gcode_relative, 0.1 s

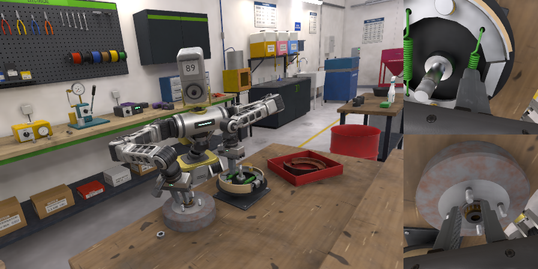R 468 -288 95, -24 24 -94, -71 -70 0, 28. L 385 -17 96, 1 0 -100, -94 -33 -1, 0. Base. Camera 1226 -518 567, -88 39 -28, 43 90 -10

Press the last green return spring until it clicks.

T2 G91 G1 X0.0 Y0.1 Z6.8 A0.0 B0.0 C0.0 S0.1
